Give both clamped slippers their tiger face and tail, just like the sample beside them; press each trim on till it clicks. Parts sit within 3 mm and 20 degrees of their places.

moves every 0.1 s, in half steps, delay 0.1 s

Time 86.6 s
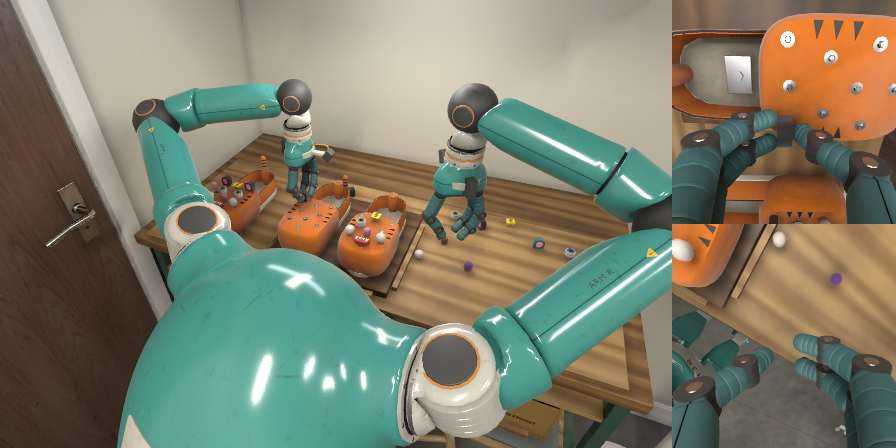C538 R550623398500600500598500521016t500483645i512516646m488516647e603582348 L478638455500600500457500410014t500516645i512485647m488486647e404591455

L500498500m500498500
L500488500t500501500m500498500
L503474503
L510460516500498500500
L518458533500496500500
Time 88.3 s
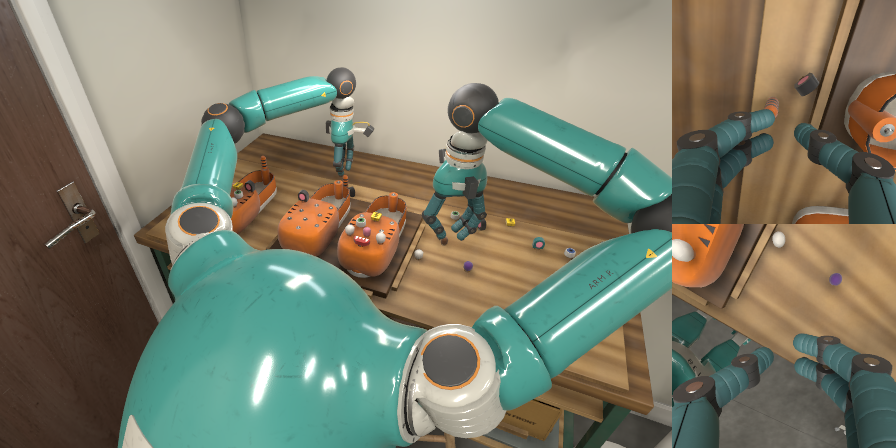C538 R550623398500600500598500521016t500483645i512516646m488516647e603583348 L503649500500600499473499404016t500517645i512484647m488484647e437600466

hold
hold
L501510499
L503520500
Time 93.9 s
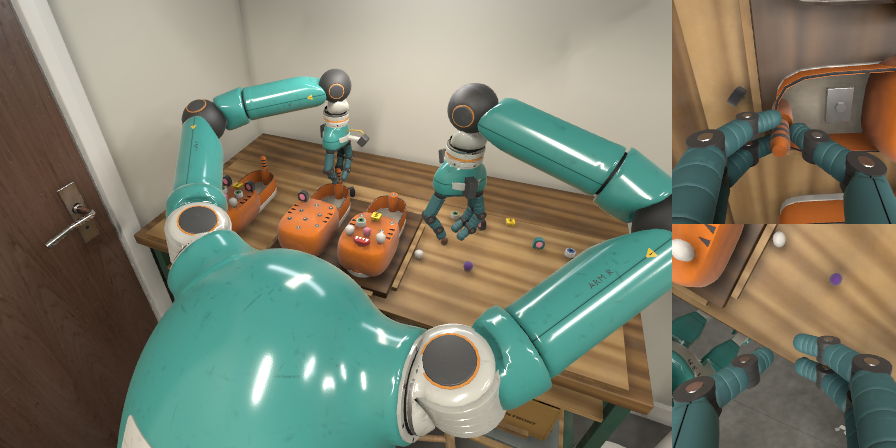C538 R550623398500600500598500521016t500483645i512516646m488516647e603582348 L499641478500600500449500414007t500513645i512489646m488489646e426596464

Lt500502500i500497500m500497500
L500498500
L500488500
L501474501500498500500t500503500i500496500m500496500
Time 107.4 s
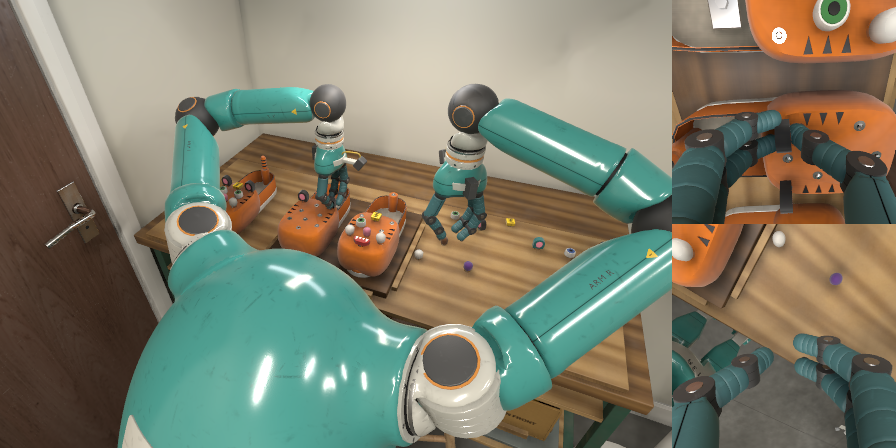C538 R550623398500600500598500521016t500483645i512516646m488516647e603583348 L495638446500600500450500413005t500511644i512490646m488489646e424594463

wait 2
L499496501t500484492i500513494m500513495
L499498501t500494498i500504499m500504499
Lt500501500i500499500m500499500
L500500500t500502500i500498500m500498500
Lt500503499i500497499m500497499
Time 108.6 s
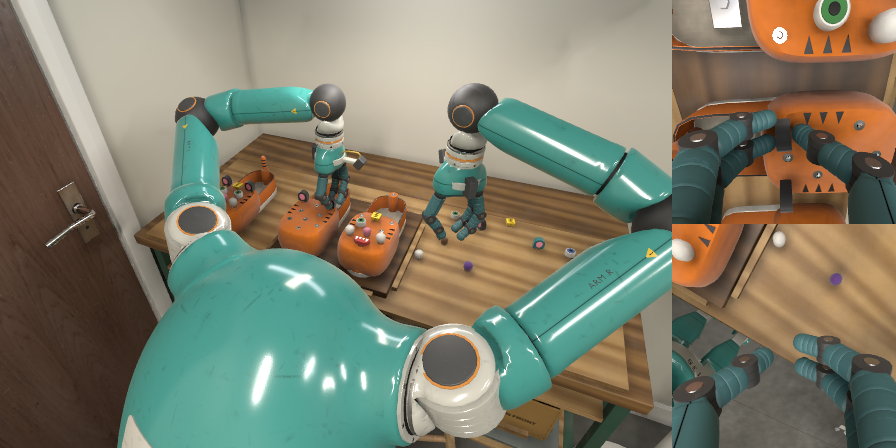C538 R550623398500600500598500521016t500483645i512516646m488516647e604583347 L495638447500600500450500413013t500515644i512486646m488486646e424593463

R529498478500508500500 L500454500m500499501
R526498481500508500500 L500442500500498500500t500502501m500499500e507474493
R514498489 L500442500500496500500m500499500e507474493
L500450500500496500500i500500501e510476493
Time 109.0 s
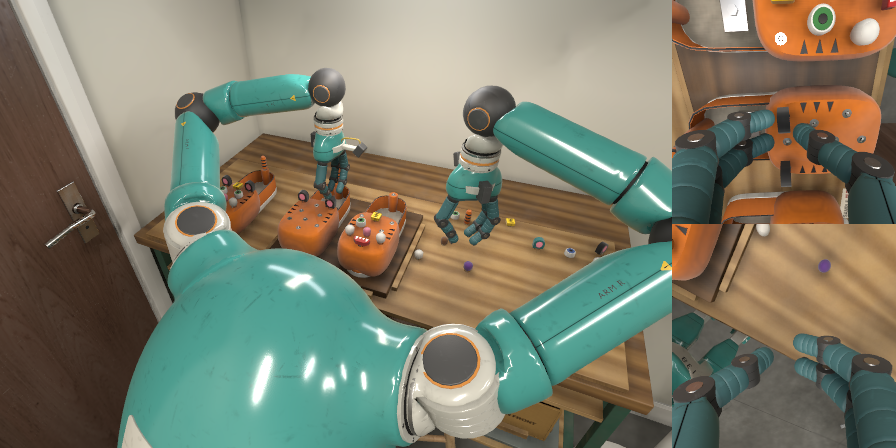C538 R556622394500600500599500515016t500483645i512516646m488516647e606583341 L495627447500600500451500413015t500517645i512484646m488485646e425589462

R500500500 L501472501e507486496
L500492500e504496499
hold
hold
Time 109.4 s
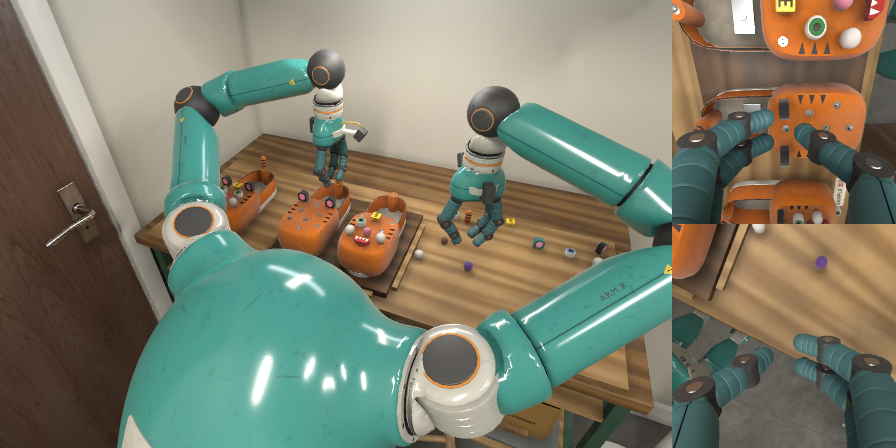C538 R556622394500600500599500515016t500483645i512516646m488516647e606583341 L495622447500600500452500412016t500517645i512484647m488484646e425587461

B500500501
B499499509
B497497524
B495495540
B493494554
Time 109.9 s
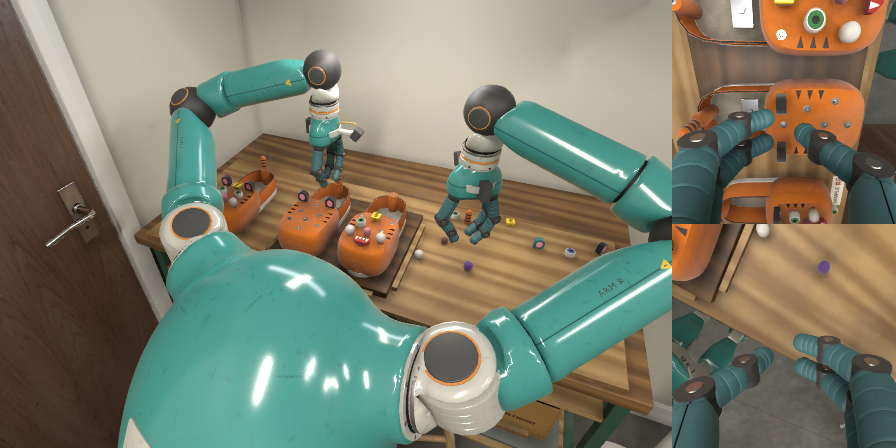C538 R554622397500600500598500519016t500483645i512516646m488516647e606583348 L490622446500600500457500410016t500517645i512484647m488484646e417587456

B492493563
B491492567
B491491566
B492492562
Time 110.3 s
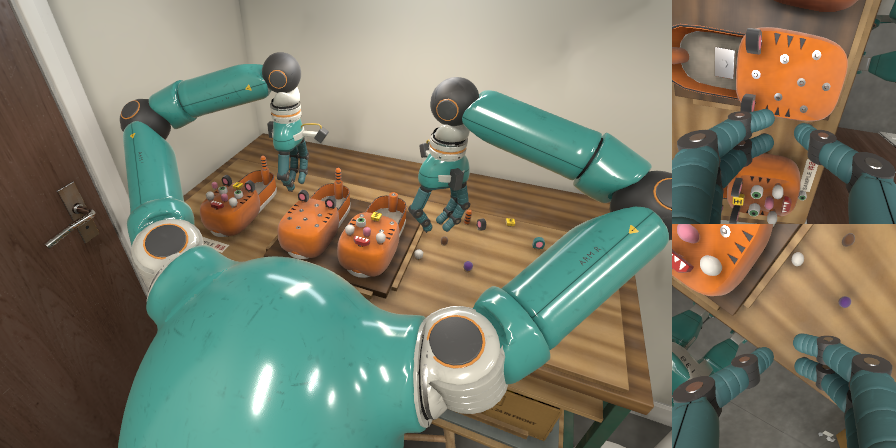C538 R541622406500600500593500538016t500483645i512516646m488516647e601583369 L469622442500600500475500403016t500517645i512484647m488484646e396587437

B494494552
B495495539
B497497523
hold
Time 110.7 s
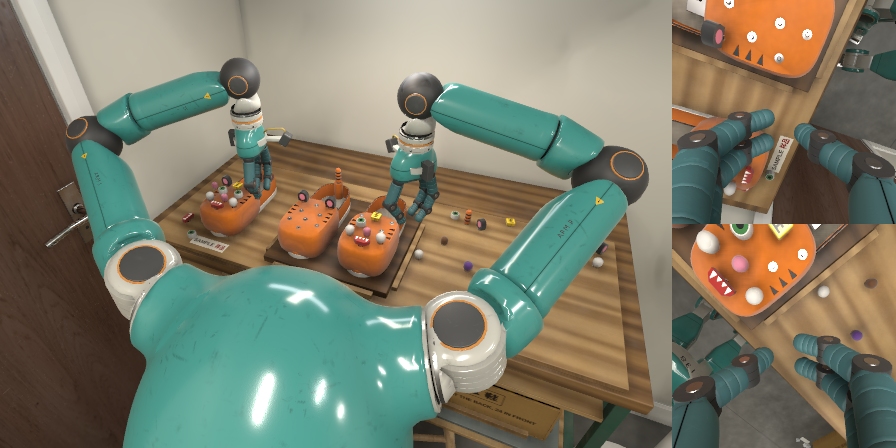C538 R531622411500600500586500551016t500483645i512516646m488516647e597583381 L455622437501600500489500401016t500517645i512484647m488484646e384587424

hold
hold
hold
hold
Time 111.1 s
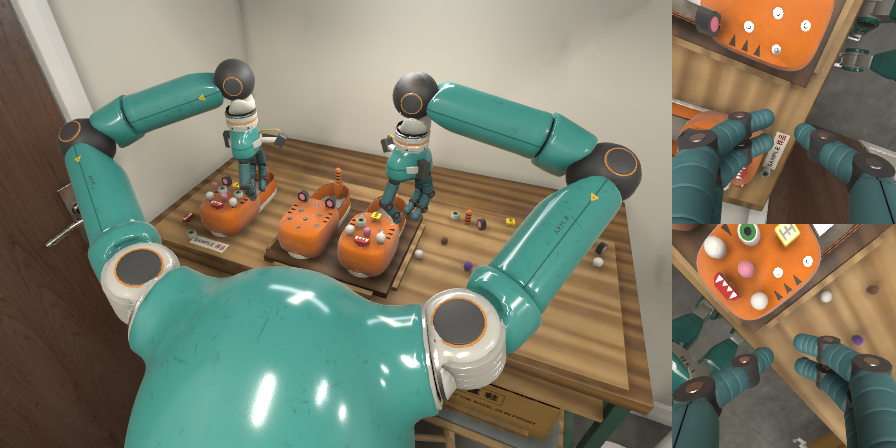C538 R531622411500600500586500551016t500483645i512516646m488516647e597583381 L454622437500600500489500401016t500517645i512484647m488484646e384587424

L477510505500482500500t500503500i500497499m500497500
L452524513500464500500t500500501i500500499m500499500
L427534520500448500500t500499500
L416540522501438501500t500499500i500501500m500501500
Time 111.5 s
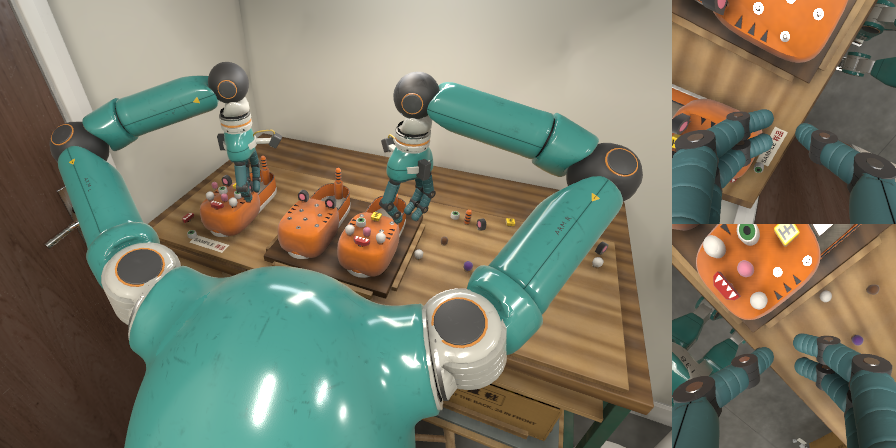C538 R531622411500600500586500551016t500483645i512516646m488516647e597583381 L448625438500600500507500400019t500519646i512483646m488483646e376589418

L412542524501434501500
L412542524500434500500t500504500i500496500m500497500
L412540526500434500500
L412542524499434501500
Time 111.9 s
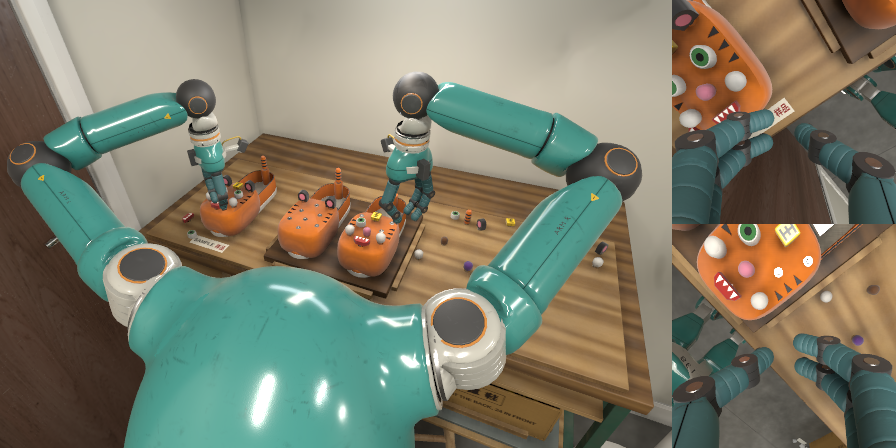C538 R531622411500600500586500551016t500483645i512516646m488516647e597583381 L428635443500600500555500416020t500519646i512482646m488482646e363592406

L415548524500436500500
L423554521501442501500
L440552516501458501500
L463546510500472500500
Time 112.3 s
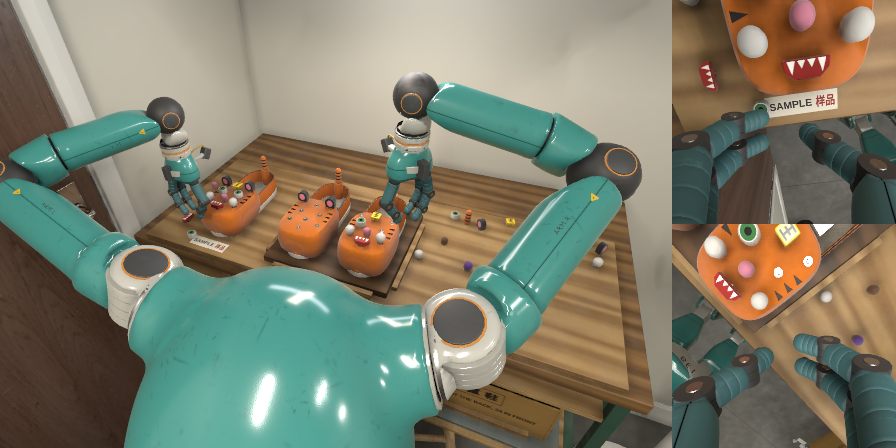C538 R531622411500600500586500551016t500483645i512516646m488516647e597583381 L411645448500600500586500449025t500521646i512480646m488480647e356593396

L483528505500486500500
hold
L500500500
hold
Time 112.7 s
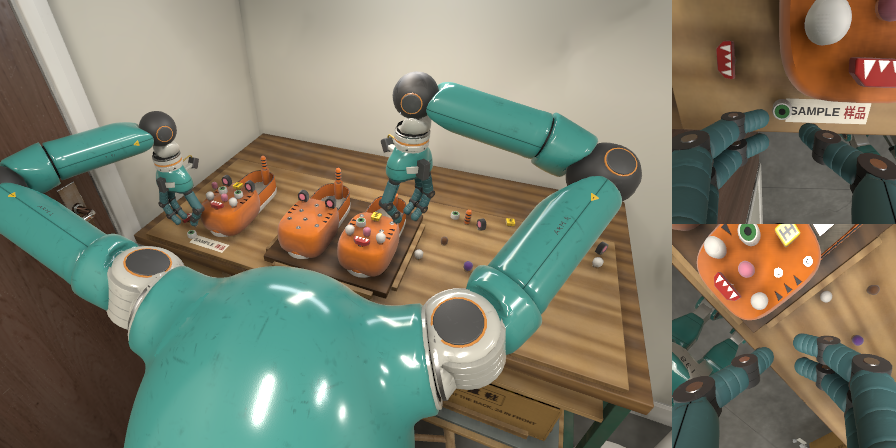C538 R531622411500600500586500551016t500483645i512516646m488516647e597583381 L407650449500600500590500457025t500521646i512480646m488480647e356594395

L500502500
L500512500
L501526501
L503532503
L501532501
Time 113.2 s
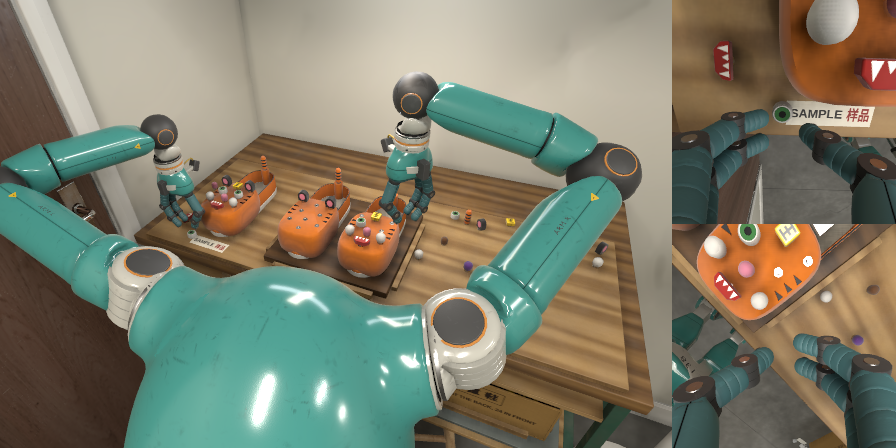C538 R531622411500600500586500551016t500483645i512516646m488516647e597583381 L407654449500600500590500457025t500521646i512480646m488480647e356594395

L501532501
L500530500t500495500i500503500m500504500
L500522500i500504500m500505500
L500512500t500495500
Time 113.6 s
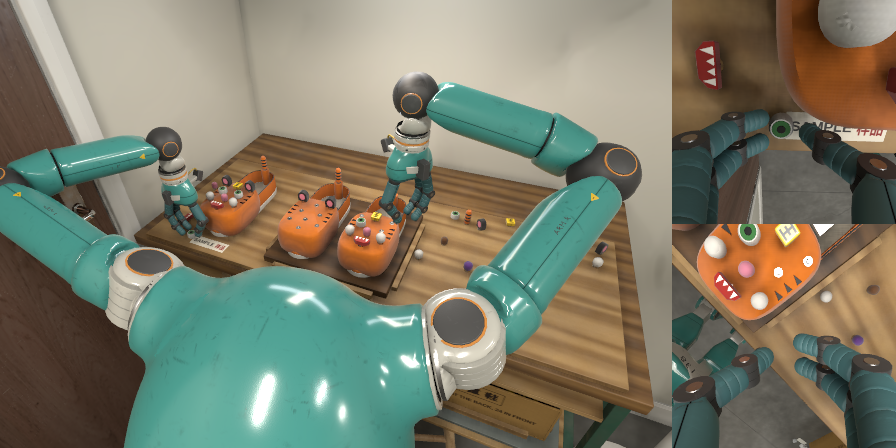C538 R531622411500600500586500551016t500483645i512516646m488516647e597583381 L407661450500600500590500457022t500520646i512481646m488481647e356595396

Lt500495500i500504500m500505500
Lt500495500i500504500m500505500
Lt500499500i500499501m500501500
Lt500492496i500505498m500506497
Lt500483492i500512495m500512495
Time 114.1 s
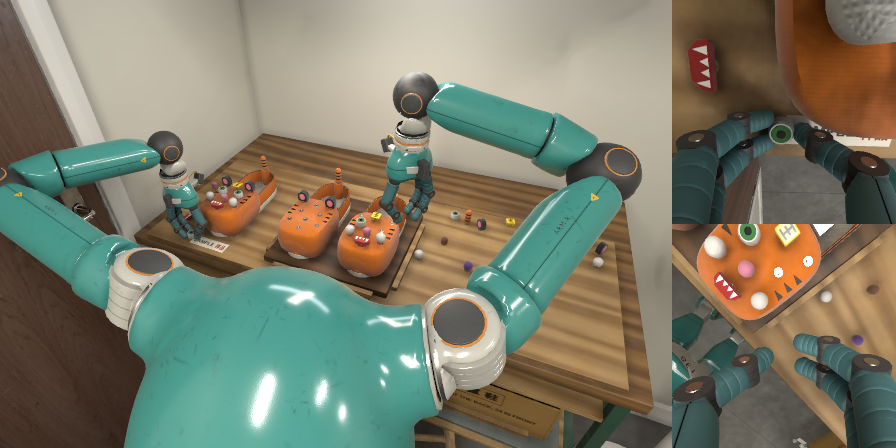C538 R531622411500600500586500551016t500483645i512516646m488516647e597583381 L407662450500600500590500457015t500516646i512483647m488485647e356596396

Lt500478488i500517492m500517492
L500496500
L500470500t500480490m500517493
L503442500i500516494
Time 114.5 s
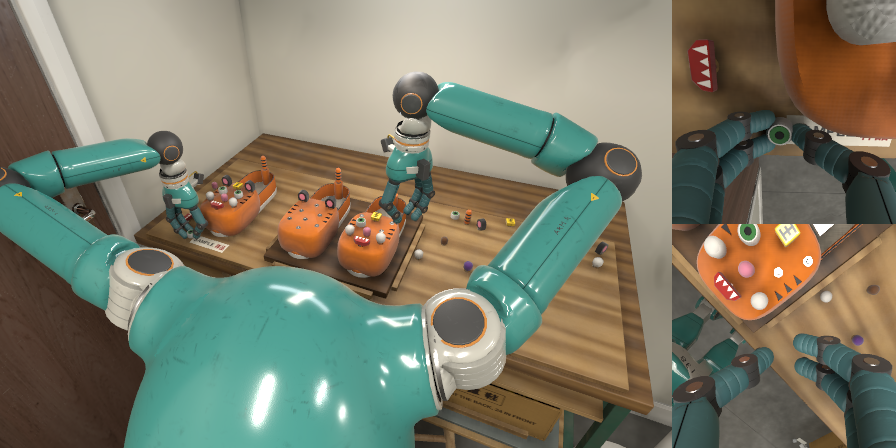C538 R531622411500600500586500551016t500483645i512516646m488516647e597583381 L407661449500600500590500457011t500513644i512485646m488486646e356595396

L516420499500502500500
L533412496500506500500
L561428491500514500500e527486537
L588450488500520500500e540488556
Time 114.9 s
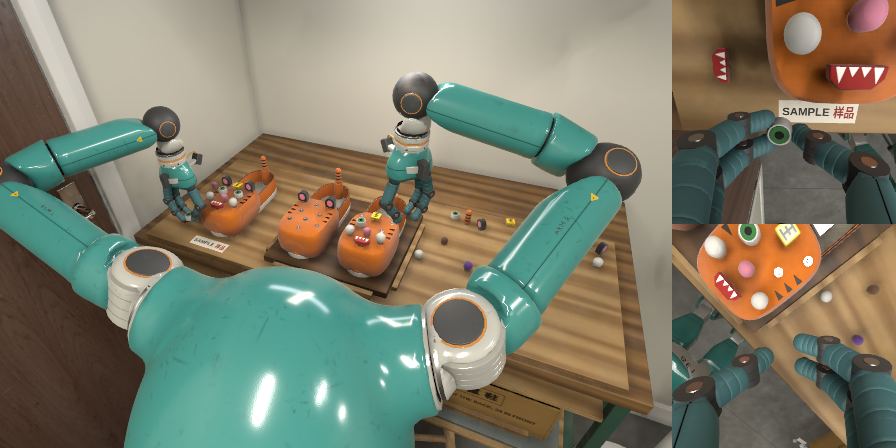C538 R531622411500600500586500551016t500483645i512516646m488516647e597583381 L412643449500600500589500454011t500513644i512484646m488486646e359593400

L602466485500522500500
L605480485499522501500
L605486485500524500500
L605488485499524499500e571490562
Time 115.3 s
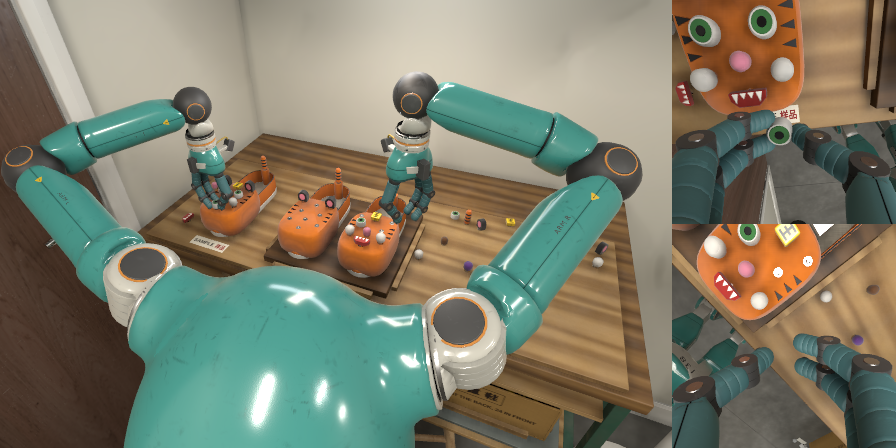C538 R531622411500600500586500551016t500483645i512516646m488516647e597583381 L435637446499600500579501439011t500513644i512484646m488486646e371592415

L606490484499522499500e581490561
L608488485500522500500e586492558
L606490484501524499500
L605490485501524499500
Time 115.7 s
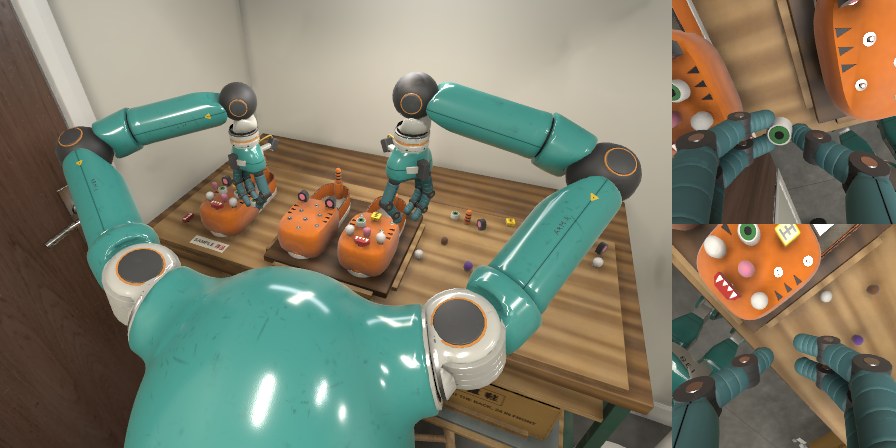C538 R531622411500600500586500551016t500483645i512516646m488516647e597583381 L458634443499600500567501426011t500513644i512484646m488486646e389590428

L605488485499524499500
L604488487499522499500
L588492488501518499500e580488517
L568494490501514499500
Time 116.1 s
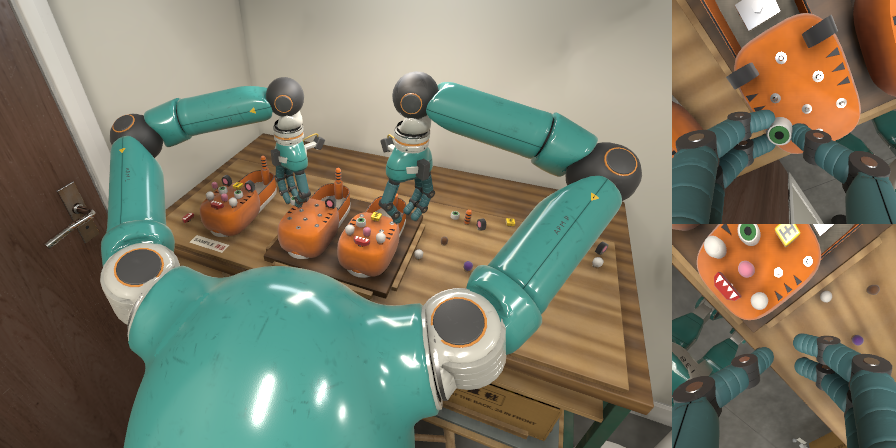C538 R531622411500600500586500551016t500483645i512516646m488516647e597583381 L481632440500600500554500416011t500513644i512484646m488486646e409589435

L536496494500508500500
L510498499
hold
L500500500500500497500
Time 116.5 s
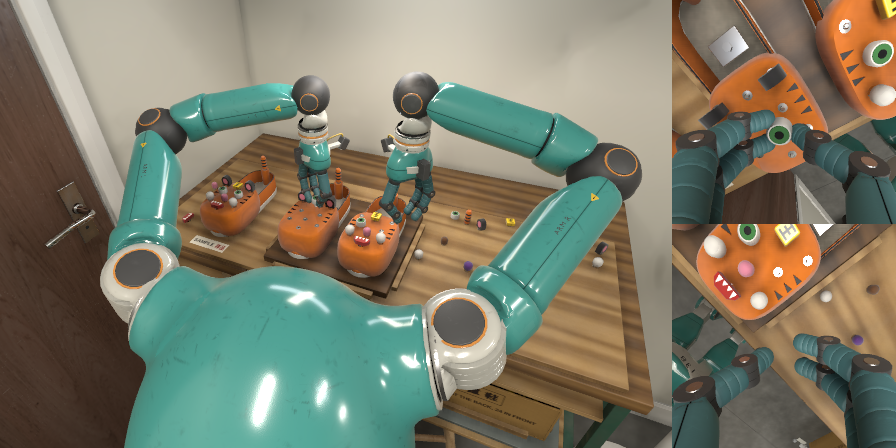C538 R531622411500600500586500551016t500483645i512516646m488516647e597583381 L487631439499600500549500413011t500513644i512484646m488486646e414588435

hold
hold
L504512502
L508522500
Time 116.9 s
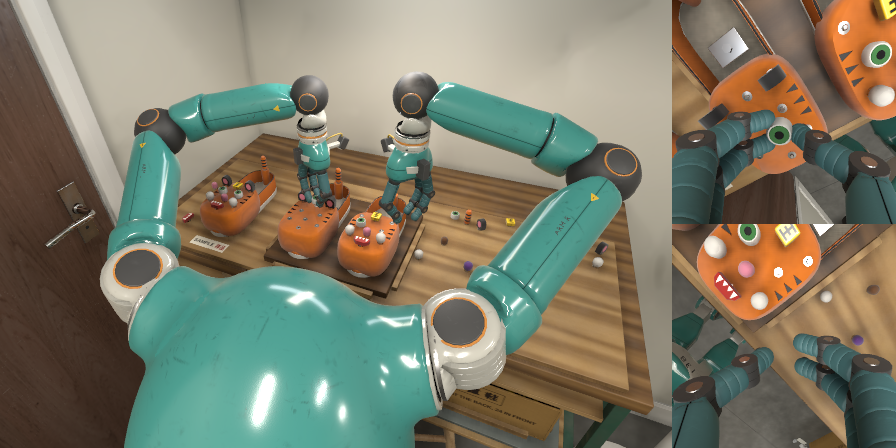C538 R531622411500600500586500551016t500483645i512516646m488516647e597583381 L488631439500600500549500413011t500513644i512484646m488486646e414589436

L507526499
L503526500t500481491i500517493m500518492
L500522500
L500516500
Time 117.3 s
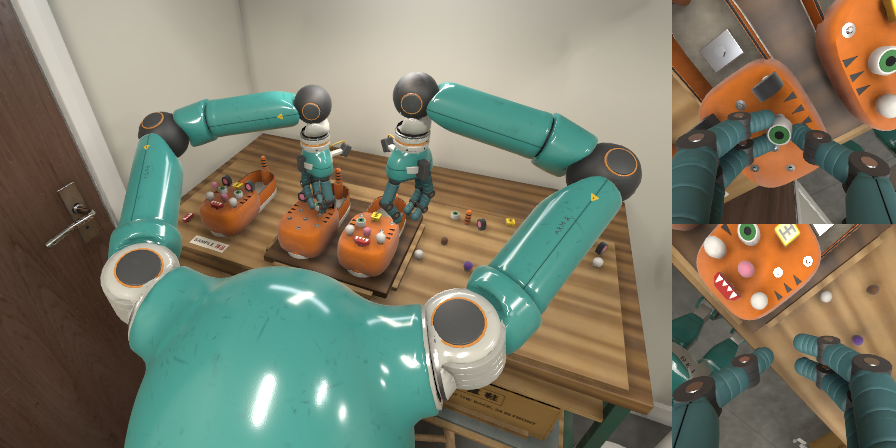C538 R531622411500600500586500551016t500483645i512516646m488516647e597583381 L489637439500600500549500413011t500513644i512485646m488486646e415591437

L500514500
L500516500
L500520500
L500524500
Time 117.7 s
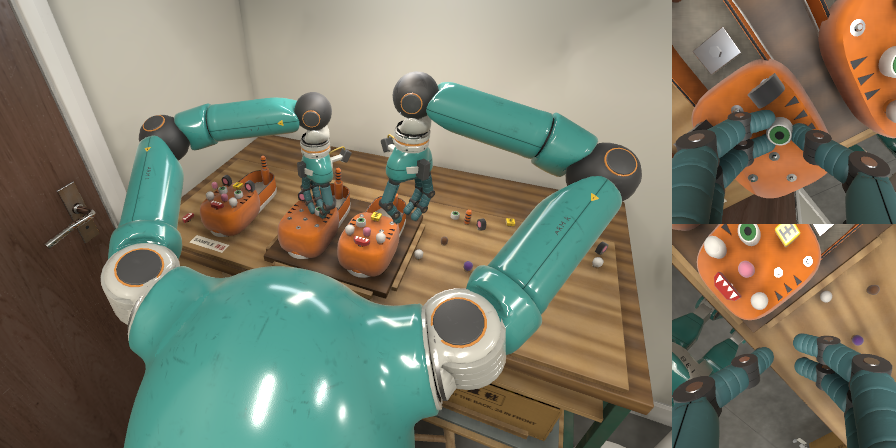C538 R531622411500600500586500551016t500483645i512516646m488516647e597583381 L489640439501600500549500413011t500513645i512485645m488486646e414593437

L500524500
L500520500t500480490i500515494m500516494
L500506500
L500492500
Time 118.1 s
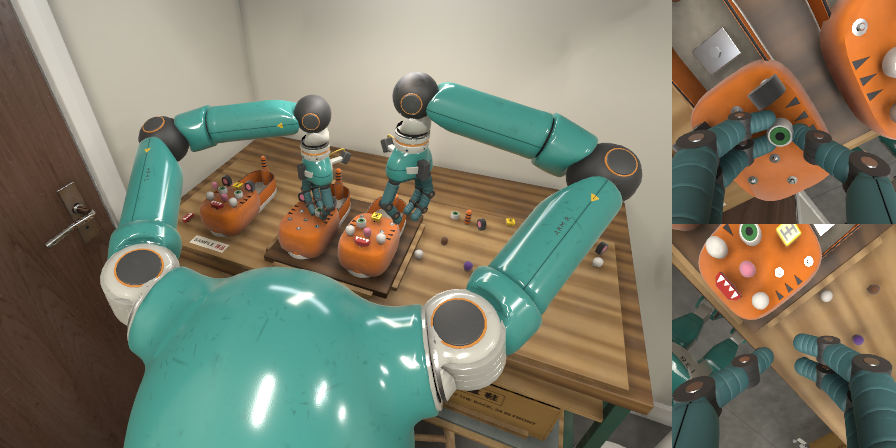C538 R531622411500600500586500551016t500483645i512516646m488516647e597583381 L489640439501600501549500413011t500513644i512485645m488486645e414593437

L500492500
hold
hold
L500494500
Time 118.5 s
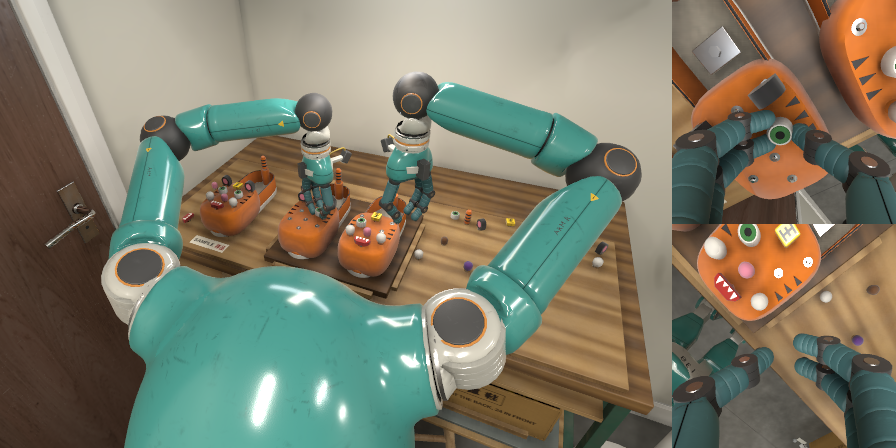C538 R531622411500600500586500551016t500483645i512516646m488516647e597583381 L489639439500600500549500413011t500514645i512485646m488486646e415593437

Lt500484493i500512496m500513495
L500498500t500495498i500504499m500504499
Lt500501500i500499500m500499500
L500500500t500502500i500498500m500498500
Lt500502500i500497500m500497500
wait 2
L500488500i500500499
L497474500t500503500i500499500m500498500
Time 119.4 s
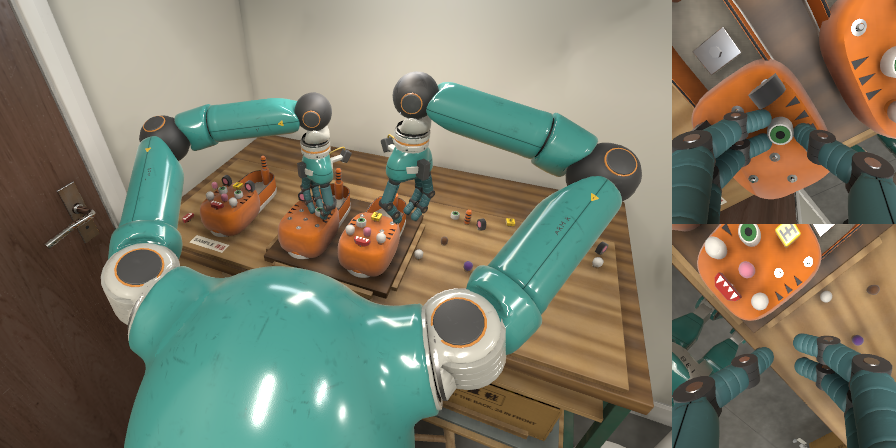C538 R531622411500600500586500551016t500483645i512516646m488516647e597583381 L489639439500600500549500413018t500517645i512481646m488482646e414592437

L487454507500494500500t500504500
L471444519500484500500m500498500
L444462534500470503500i500499501e458478485
L420488549499456501500t500501500m500499500e434492483
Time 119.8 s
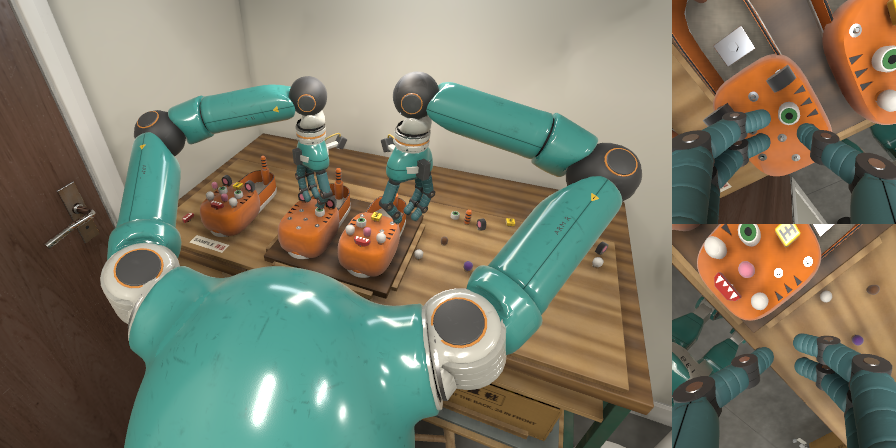C538 R531622411500600500586500551016t500483645i512516646m488516647e597583381 L484629442500600500556500417023t500520645i512481646m488481647e410588434

L408502555500450500500t500501500e423502480
L407506556500450500500
L408508555501452501500
L410506556501452501500
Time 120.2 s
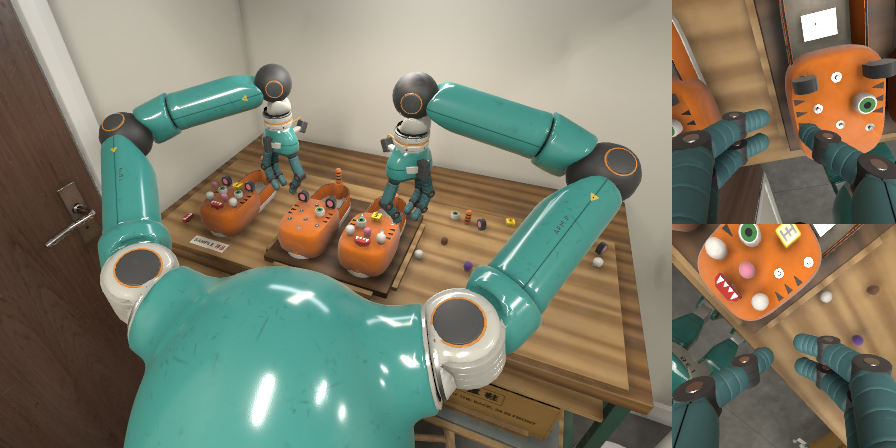C538 R531622411500600500586500551016t500483645i512516646m488516647e597583381 L464629454500600500583500444024t500521645i512480647m488480647e393589430

L410506556500450500500
L408508555500450500500
L408508555501450501500
L411506555501452501500e465502478
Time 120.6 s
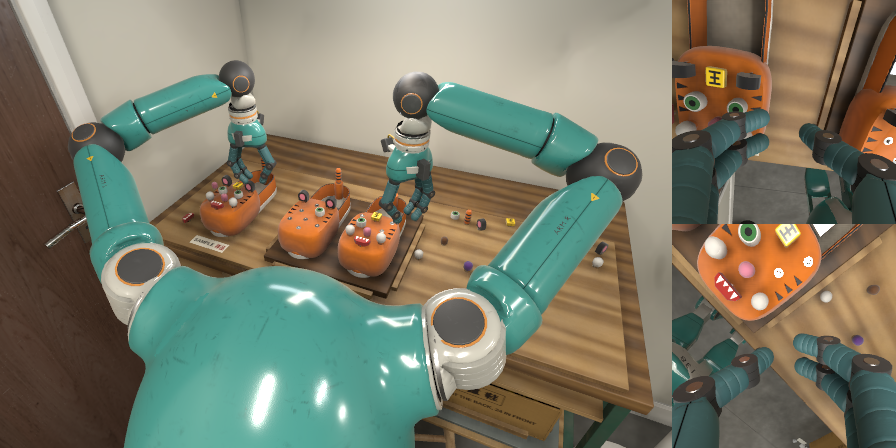C538 R531622411500600500586500551016t500483645i512516646m488516647e597583381 L444631466500600500598500478025t500522645i512480647m488480647e383591424

L411506555501452501500e472498480
L410506556500450500500
L408512555500450500500
L414522552501454501500
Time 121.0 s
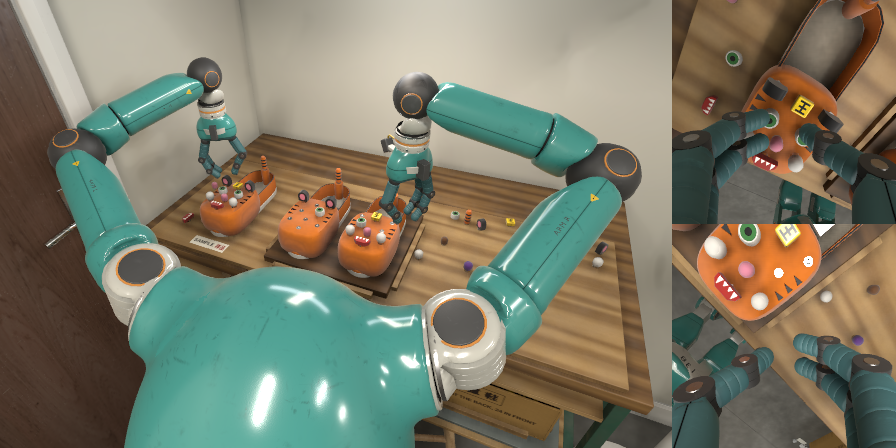C538 R531622411500600500586500551016t500483645i512516646m488516647e597583381 L424632477501600500599499516025t500522645i512480647m488480647e378592421

L434550541501464501500
L456578526501476501500
L473582515501486501500
L484566510500492500500
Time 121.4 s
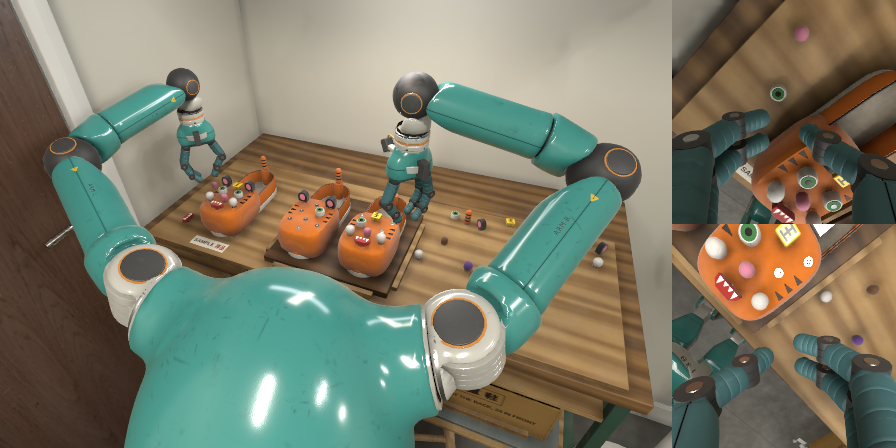C538 R531622411500600500586500551016t500483645i512516646m488516647e597584381 L411645485500600500592500539025t500522645i512480647m488480647e375597420

L493534504500496500500
L499510501
hold
hold
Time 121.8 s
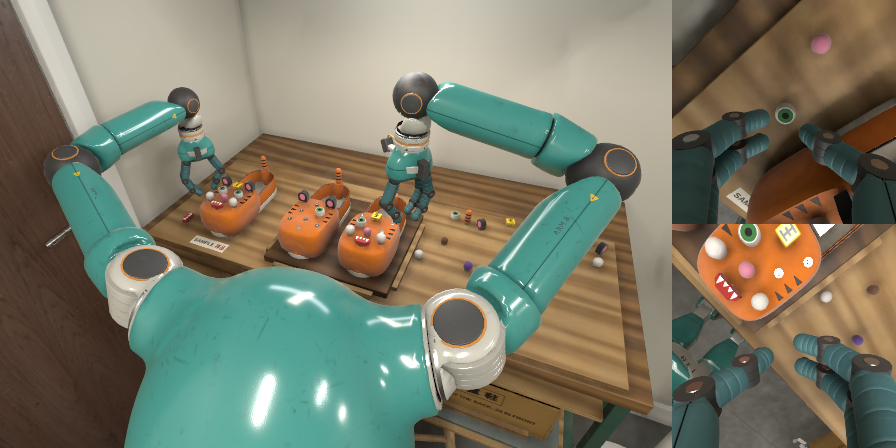C538 R531622411500600500586500551016t500483645i512516646m488516647e597583381 L409652486500600500591500542025t500522645i512480647m488480647e374599420

hold
L503522500
L504542502
L503546503
L501534501t500496500i500505500m500504500
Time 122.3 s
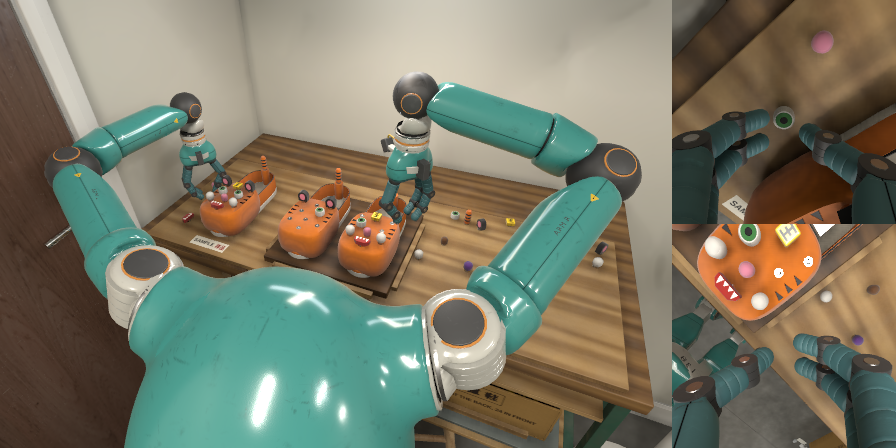C538 R531622411500600500586500551016t500483645i512516646m488516647e597584381 L410657486500600500591500541025t500522645i512480647m488480647e374601421

L500522500t500495500m500505500
L500510500i500505500
Lt500495500i500506500m500505500
L499502499t500495500i500505500m500505500
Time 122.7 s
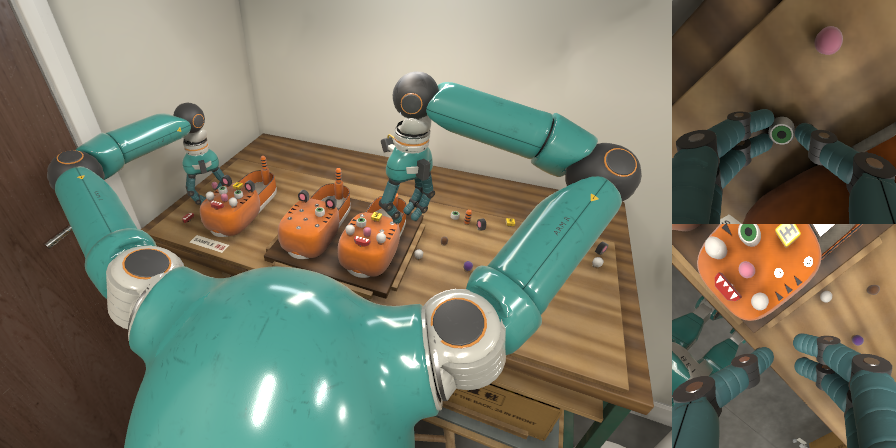C538 R531622411500600500586500551016t500483645i512516646m488516647e597583381 L410661486500600500591500541016t500517646i512485647m488484647e374602421

Lt500499500i500501500m500501500
L500502500t500492496i500506497m500506497
Lt500483492i500512494m500512495
Lt500478489i500517492m500517493
L500496500m500516493
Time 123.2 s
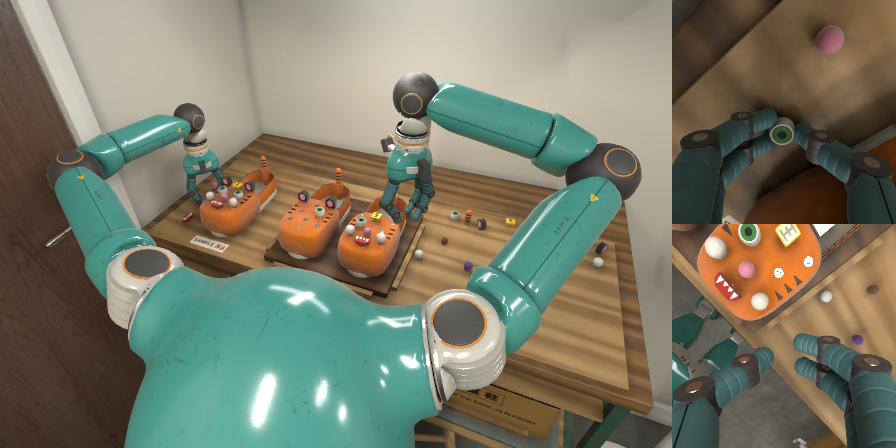C538 R531622411500600500586500551016t500483645i512516646m488516647e597584381 L410662486500600500591500541012t500515645i512486646m488486646e374602421

L500474500i500517493e502484496
L504446499
L511422495500504500500
L519410488500508500500
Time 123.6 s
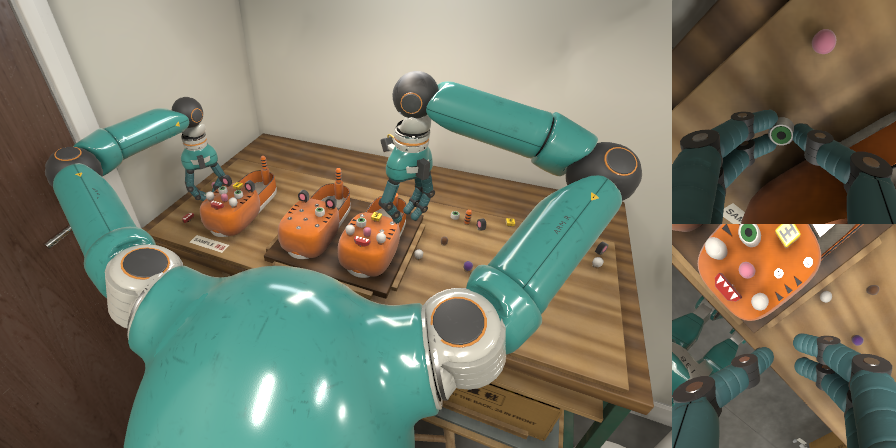C538 R531622411500600500586500551016t500483645i512516646m488516647e597583381 L411654486500600500591500541011t500515645i512487646m488487646e375598421

L526404484500510500500
L536410477500514500500
L556440466500520500500
L575470454499528501500i500522490m500506498
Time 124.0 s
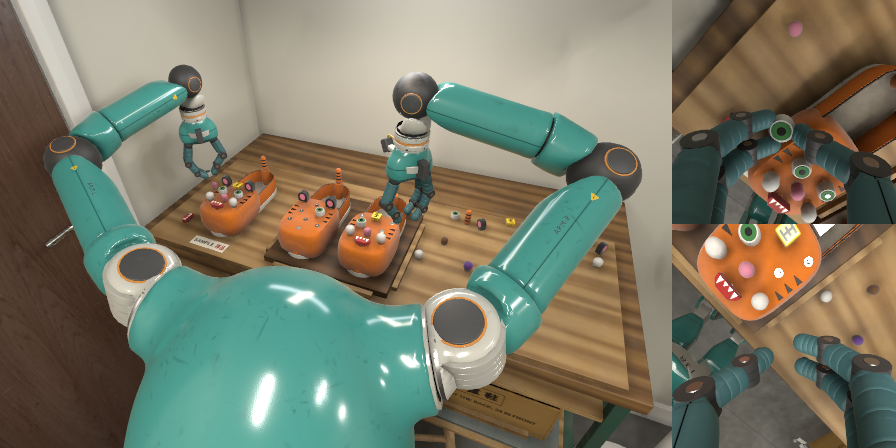C538 R531622411500600500586500551016t500483645i512516646m488516647e597583381 L417634482500600501595500532006t500513644i512483648m488496642e377593421

L583488448499530501500t500485493i500525488m500503499e515490507
L585496447500530500500e518486507
L585500444499532499500t500487494i500527487
L585498444499532499500
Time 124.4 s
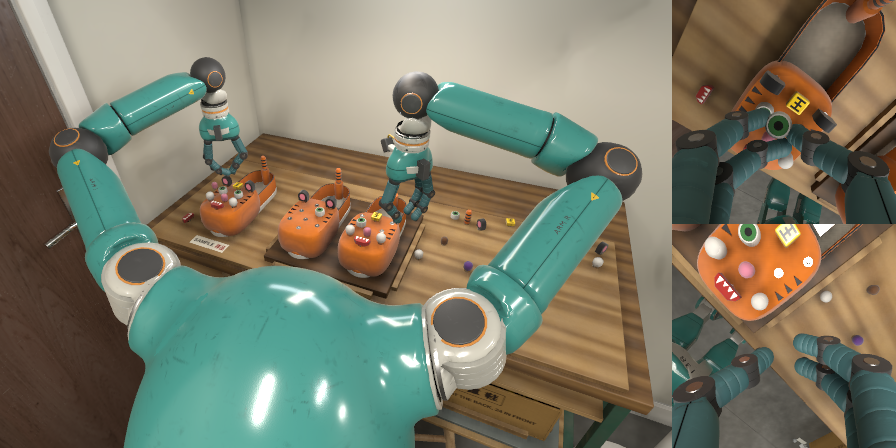C538 R531622411500600500586500551016t500483645i512516646m488516647e597583381 L436632470499600501600501510003t500511643i512481648m488500640e381590423

L585498447499532499500
L586500445499532499500
L586500445499532499500
L586498445500532500500
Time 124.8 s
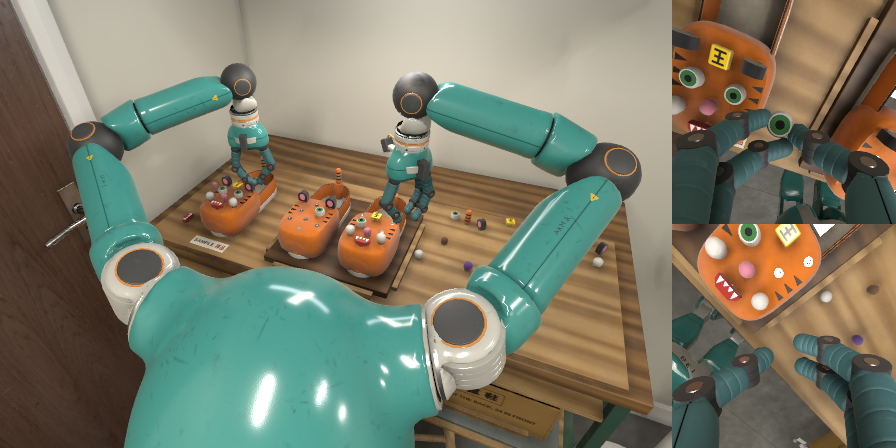C538 R531622411500600500586500551016t500483645i512516646m488516647e597583381 L454631458500600500599500485003t500511644i512482648m488500640e390590428

L583498445500532500500e556488521
L582498447499530499500e556488518
L570498455499524499500e555494517
L552500467500520500500e545496512
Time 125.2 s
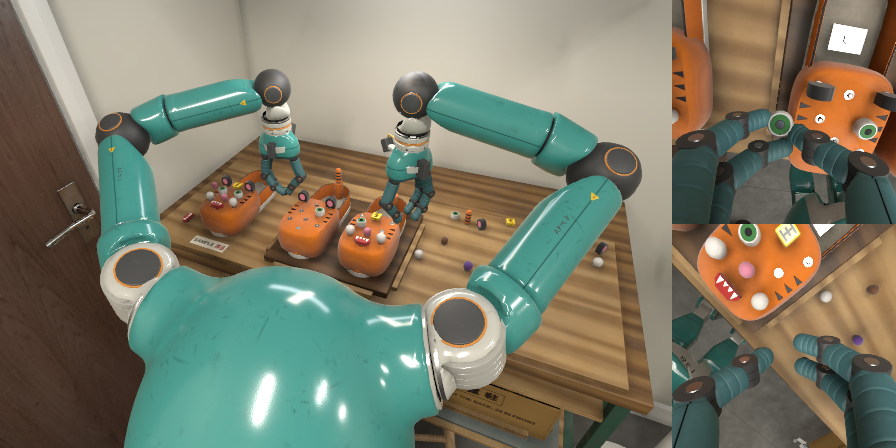C538 R531622411500600500586500551016t500483645i512516646m488516647e597583381 L473631447500600500593500463003t500511644i512482648m488501640e402588432

L527500482
L509500495
L500500500499500499500
hold
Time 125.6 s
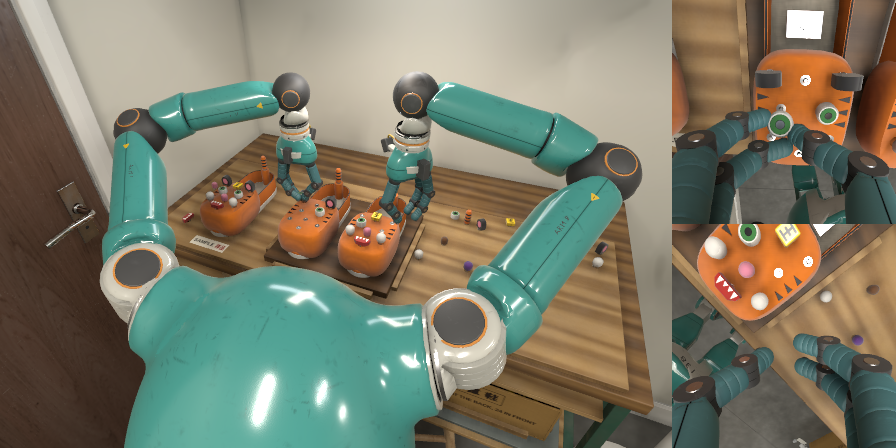C538 R531622411500600500586500551016t500483645i512516646m488516647e597583381 L478631444499600500590501457003t500511644i512482648m488501640e405587433

L497500500
L478500494
L456500486
L433514479
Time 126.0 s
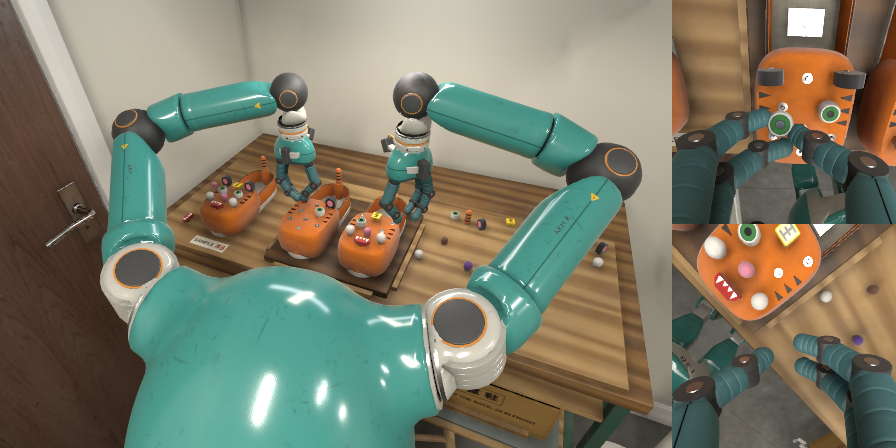C538 R531622411500600500586500551016t500483645i512516646m488516647e597583381 L475631443500600500590500457003t500511644i512482648m488501640e400587432

L417534474t500487494i500527487
L413550473
L420558474
L434570477e430520462
